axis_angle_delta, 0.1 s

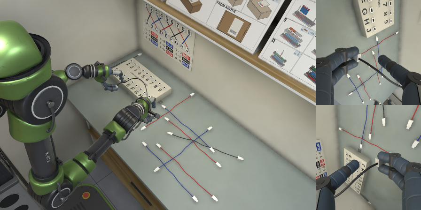R 518 -101 229, 55 19 -81, -76 -28 -58, 31, tips 0 -24 145, 12 24 147, -12 24 147. L 507 136 232, 55 -19 -81, 76 -30 58, 32, tips 0 25 145, 12 -24 147, -12 -25 146. Base. Camera 10 -735 1218, 43 49 -76, 76 -65 0

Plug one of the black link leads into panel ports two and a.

right position: -4.7 1.0 5.2; rotation: 0.21 -0.79 0.58 4.8; gripper: 3.0; thumb: 0.0 -0.1 0.1; index: 0.0 0.0 0.0; middle: 0.0 -0.2 -0.1
left position: -3.5 -1.7 5.7; rotation: -0.12 -0.85 -0.51 5.9; gripper: 3.2; thumb: 0.0 0.0 0.0; index: 0.0 -0.1 0.0; middle: 0.0 0.1 0.0
base: 0.0 0.0 0.0
